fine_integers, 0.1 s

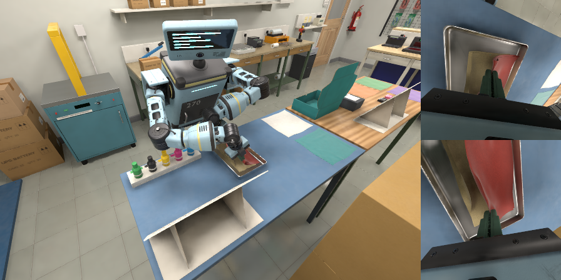R 547 -14 61, 0 40 -92, 1 92 40, 2. L 375 -9 62, 0 41 -91, 0 91 41, 2. Base. Camera 1049 -517 740, -66 41 -63, 53 85 -1
54651,-1436,6072,-154,-30676,-6459,220,37509,-865,6156,-69,30706,6559,216,0,0,0

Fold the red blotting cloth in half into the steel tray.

54654,-2955,4652,-155,-30531,-7053,305,37508,-2376,4739,-78,30571,7032,318,19,13,0
